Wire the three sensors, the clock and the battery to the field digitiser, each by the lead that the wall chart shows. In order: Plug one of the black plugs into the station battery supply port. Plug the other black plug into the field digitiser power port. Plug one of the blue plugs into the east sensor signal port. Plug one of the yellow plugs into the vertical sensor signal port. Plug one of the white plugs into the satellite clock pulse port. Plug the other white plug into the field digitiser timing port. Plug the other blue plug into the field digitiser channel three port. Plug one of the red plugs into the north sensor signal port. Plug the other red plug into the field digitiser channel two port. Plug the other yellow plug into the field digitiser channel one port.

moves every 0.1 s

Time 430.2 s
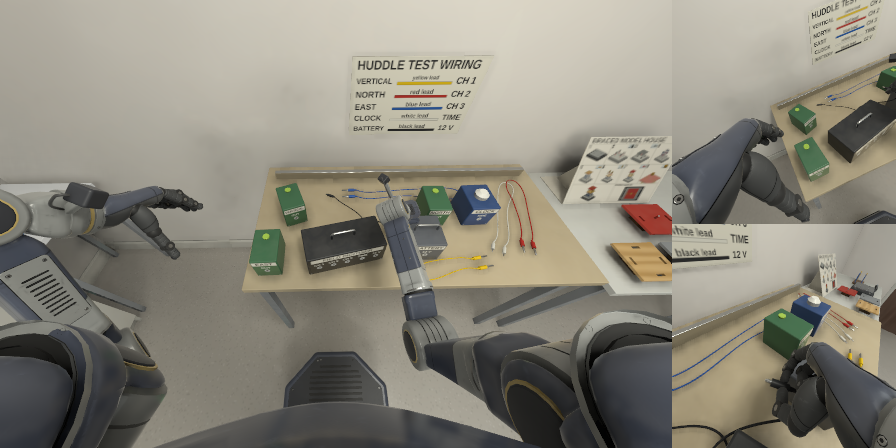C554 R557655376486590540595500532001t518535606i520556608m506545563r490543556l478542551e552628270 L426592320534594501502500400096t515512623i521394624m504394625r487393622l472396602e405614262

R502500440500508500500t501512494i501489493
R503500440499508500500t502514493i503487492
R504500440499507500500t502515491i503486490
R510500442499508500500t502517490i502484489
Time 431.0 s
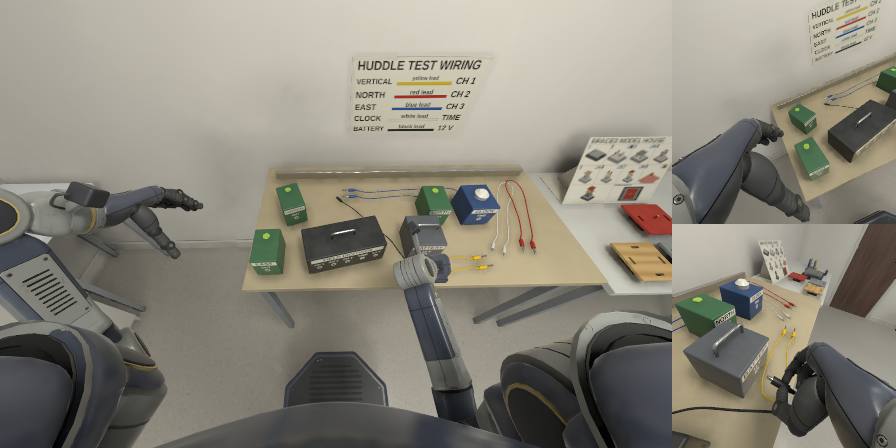C554 R570656333496590543600500509000t519535606i519555608m506545563r490543556l478542551e559629232 L426592321534594501502500400096t515512623i521394624m504394625r487393622l472396602e405614262

R539530489499505500500t501511494i503489493m500500499l500500499
R524537494500503500500
R509538497t501513493i503487492
R501529498t501515491i503486490l501500500
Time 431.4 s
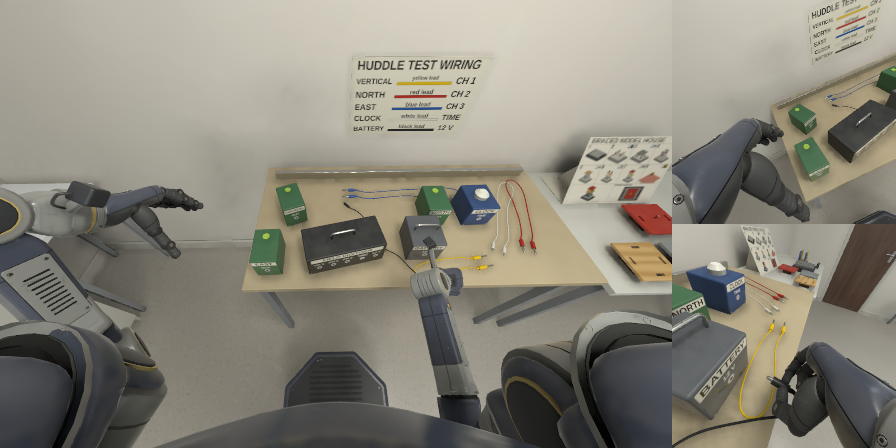C554 R584671328498591542600501503000t519535606i519556608m506545562r490543555l477542550e558627227 L426592321534594501502500400096t515512623i521394624m504394625r487393622l472396602e405614262

R499519499t502517490i504484489m500500501
R500509499t501516491
Rt500511494i502489493m500500499
Rt500507496i502492495m500500499
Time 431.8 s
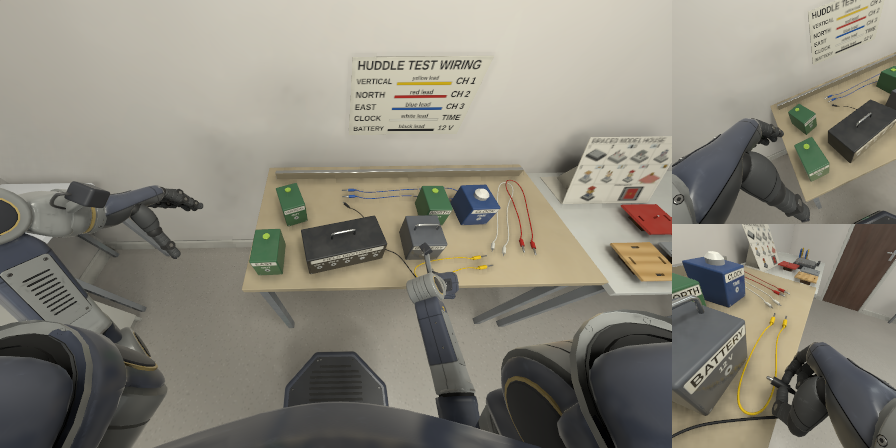C554 R584676328499591542600500503000t519535606i519556608m506545563r490543555l478542550e558627227 L426592321534594501502500400096t515512623i521394624m504394625r487393622l472396602e405614262

R500500499
Rm500500501
hold
R501500501499501500500
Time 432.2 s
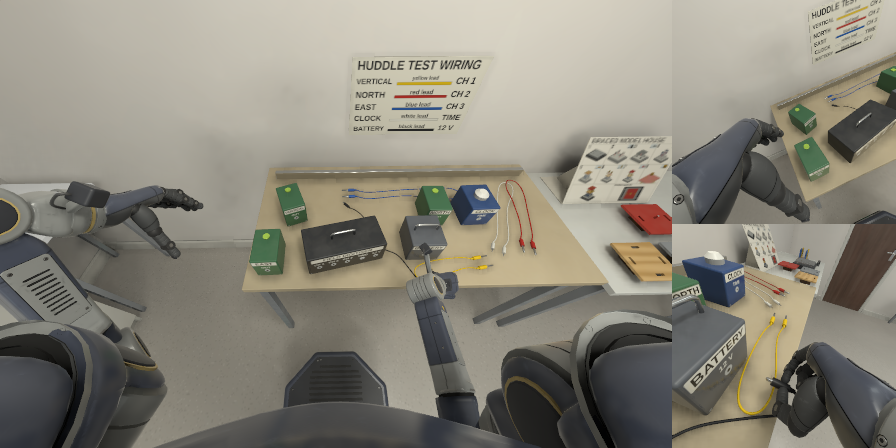C554 R584676328499591542600500503001t518535606i520555608m506545562r490543555l478542550e558627227 L426592321534594501502500400096t515512623i521394624m504394625r487393622l472396602e405614262

R501502504496501499500
R500504509493501499500
R500506514490502500500
R500507516488502500500
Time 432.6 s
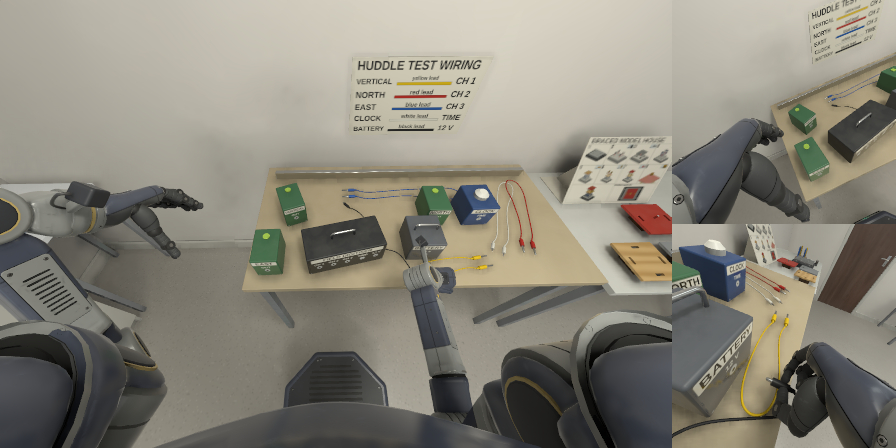C554 R584679332500594533600500501001t518535606i520555608m506545563r490543555l478542550e557630236 L426592321534594501502500400096t515512623i521394624m504394625r487393622l472396602e405614262

R500506515489502500500
R500504513491502500500
R501502510495501500500
R501501507498500500500
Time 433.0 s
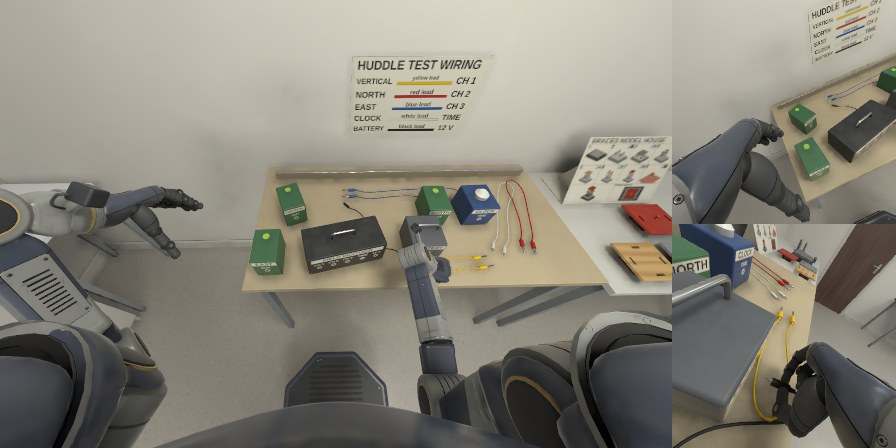C554 R584681337501598520600499498001t518535606i520555608m506545563r490543555l478542550e555631249 L426592321534594501502500400096t515512623i521394624m504394625r487393622l472396602e405614262

hold
hold
hold
hold
hold
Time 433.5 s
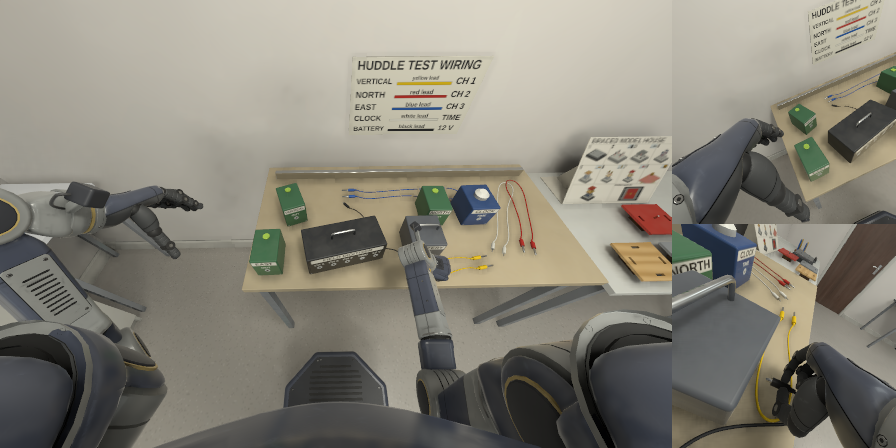C554 R584681339501598519600499498001t518535606i520555608m506545563r490543555l478542550e555631250 L426592321534594501502500400096t515512623i521394624m504394625r487393622l472396602e405614262

R500500503500501500500
R500500506
R500499507
R500499508
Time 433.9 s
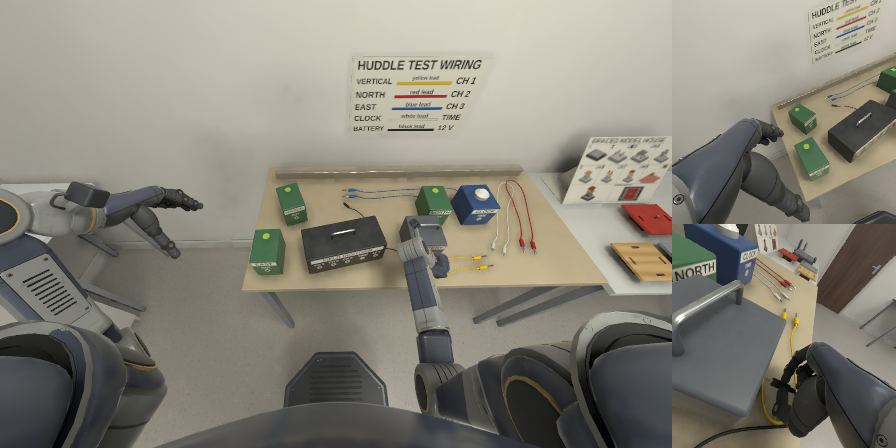C554 R584681341501598519600499498001t518535606i520555608m506545563r490543555l478542550e555631253 L426592321534594501502500400096t515512623i521394624m504394625r487393622l472396602e405614262

R501500506
R501500504
R500500503
R500499503
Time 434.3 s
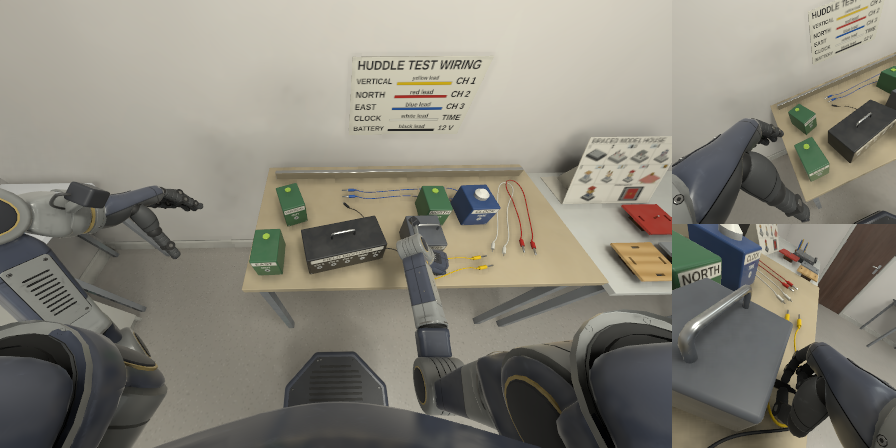C554 R584681344501598519600499497001t518535606i520555608m506545563r490543555l478542550e555631255 L426592321534594501502500400096t515512623i521394624m504394625r487393622l472396602e405614262

R500499503
R500499503t502509496i501491494
R500499503t503511495i501489493
Rt503513494i501488492
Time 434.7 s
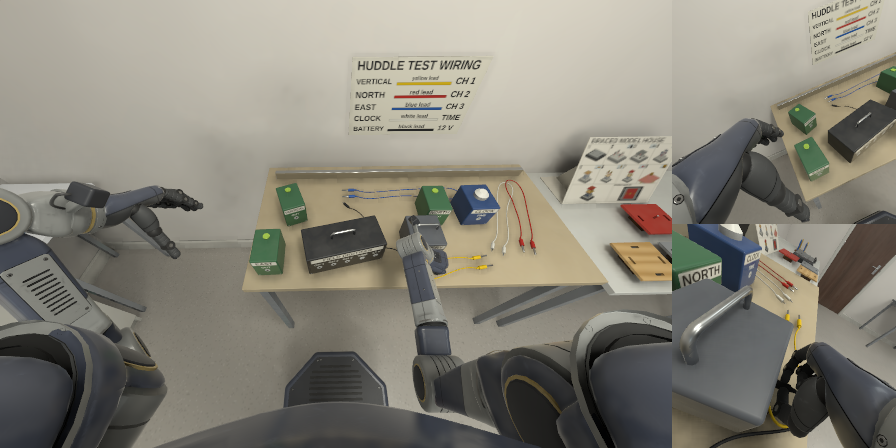C554 R584681344501598519600499497001t518535606i521555608m506545563r490543555l478542550e554631257 L426592321534594501502500400096t515512623i521394624m504394625r487393622l472396602e405614263

Rt503515493i501486491
Rt503516491i500484489
Rt504518490i501483488
hold
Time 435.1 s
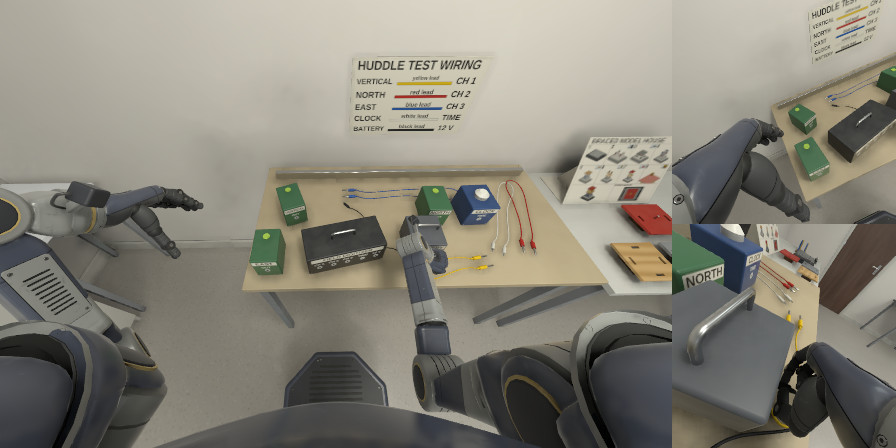C554 R584681345501598519600499497000t517535606i520555608m506545563r490543555l478542550e555631256 L426592321534594501502500400096t515512623i521394624m504394625r487393622l472396602e405614262

hold
R502500497
R503500492
R502501490504501500500
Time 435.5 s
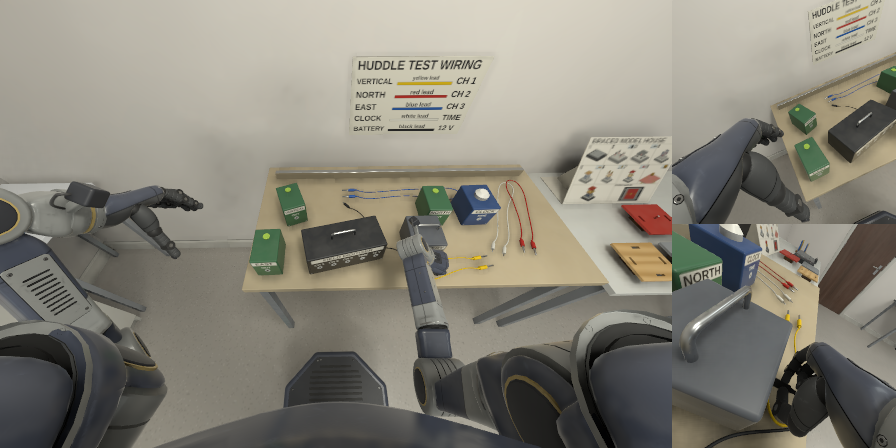C554 R584681343501598520600499497000t519535606i519555608m506545563r490543555l478542550e555631255 L426592321534594501502500400096t515512623i521394624m504394625r487393622l472396602e405614262

R501501492509500500500t503517491i503484489
R500499496508499500500t502512494i502488492m500500499
R500499498t502507497i501492495
hold
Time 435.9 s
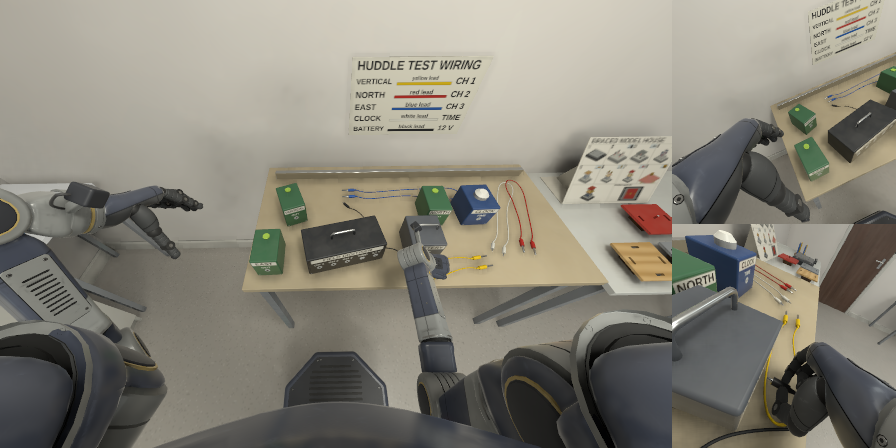C554 R584681342501596529600499498000t519535606i519555608m506545562r490543555l478542550e555631249 L426592321534594501502500400096t515512623i521394624m504394625r487393622l472396602e405614262

hold
Rm500500501
hold
R501500498
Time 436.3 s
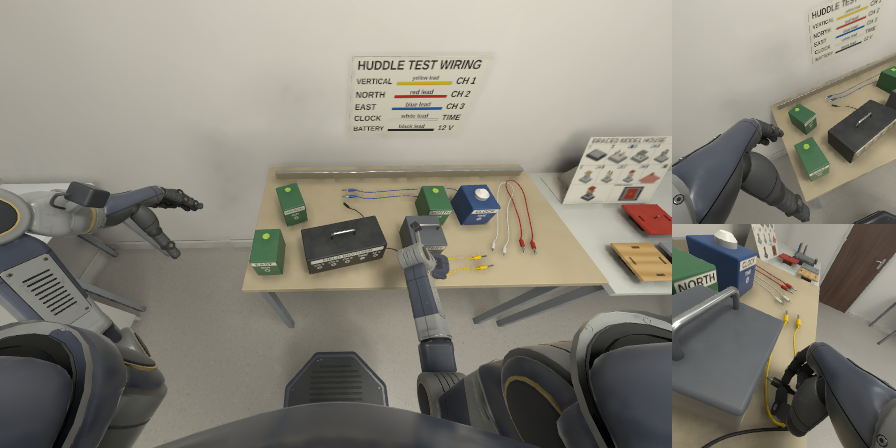C554 R584681342501596528600499498001t520535606i519555608m506545562r490543555l478542550e555631249 L426592321534594501502500400096t515512623i521394624m504394625r487393622l472396602e405614262

hold
hold
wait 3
R501500501501492500500
R501500502501485500500
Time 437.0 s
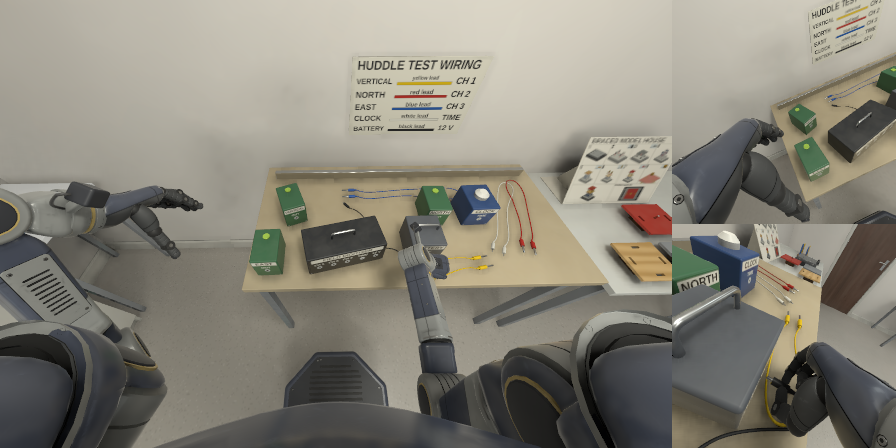C554 R584681342500596529600499503001t520535606i519555608m506545563r490543555l478542550e555631247 L426592321534594501502500400096t515512623i521394624m504394625r487393622l472396602e405614262

R501499502500489500500t500509496i502491494
R501499503t500508496i502492495
R501500503
R501500503
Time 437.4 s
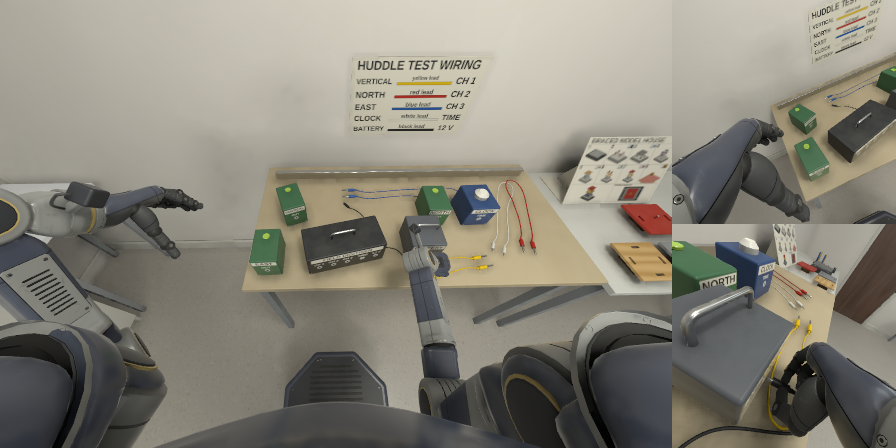C554 R584681344497596528599499513001t519535606i519555608m506545563r490543555l478542550e555631247 L426592321534594501502500400096t515512623i521394624m504394625r487393622l472396602e405614262

R500499503
R500499502
R500499502t501510495i501490493
Rt502511494i502488492
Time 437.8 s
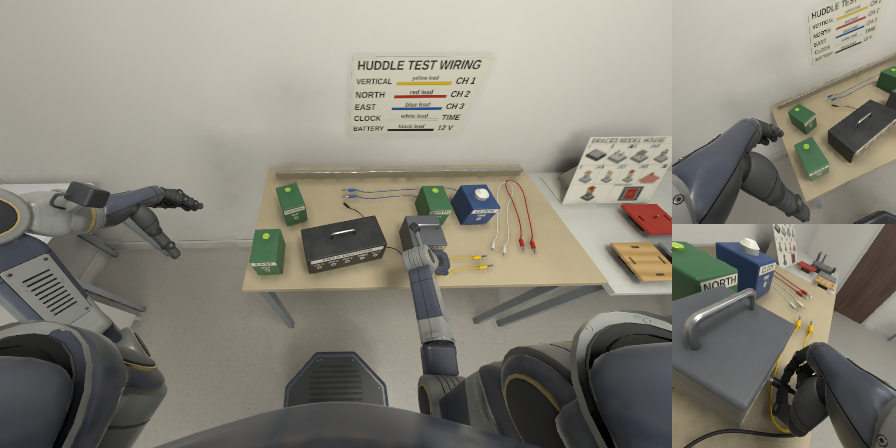C554 R584681345497596528599499512000t518535606i519555608m506545563r490543555l478542550e555631248 L426592321534594501502500400096t515512623i521394624m504394625r487393622l472396602e405614262

Rt502513493i502487491
Rt502515492i503486490
R500500501t503518490i504483488
R499499504
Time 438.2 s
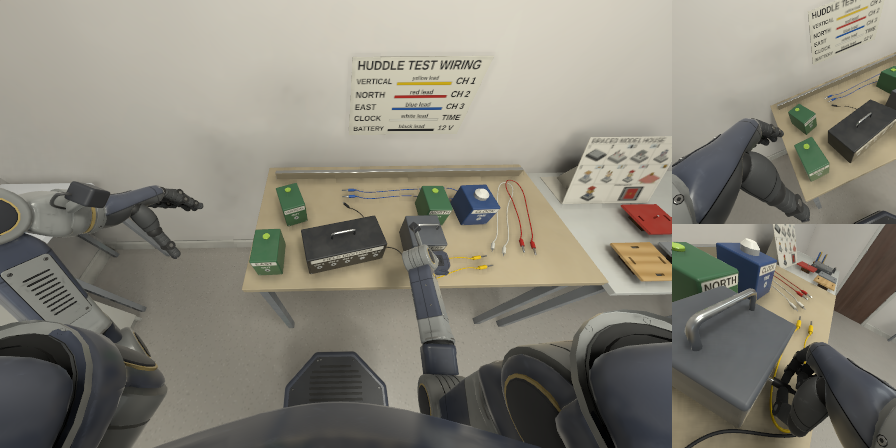C554 R584681345497596528599499512000t518535606i519555608m506545563r490543555l478542550e555631248 L426592321534594501502500400096t515512623i521394624m504394625r487393622l472396602e405614262

R498498508
R499498510
R499497511
R499497511
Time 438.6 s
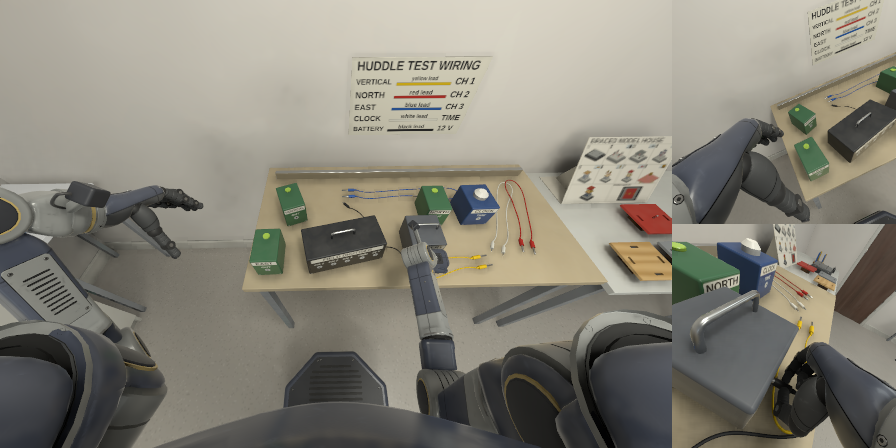C554 R584681347497596528599499512000t517535606i519555608m506545563r490543555l478542550e555631251 L426592321534594501502500400096t515512623i521394624m504394625r487393622l472396602e405614263

hold
Rt504517490
hold
R498498508501500501500
R499498506501504501500
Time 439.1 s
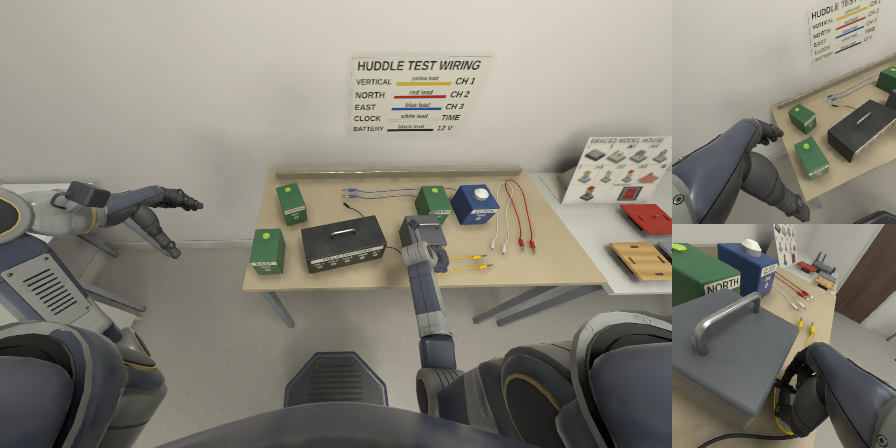C554 R584681348497596528599499512000t515536606i519556608m506545563r490543555l478542550e555631251 L426592321534594501502500400096t515512623i521394624m504394625r487393622l472396602e405614263

R500497505501508500500
R501497505501506500500
R501497507
R500497507
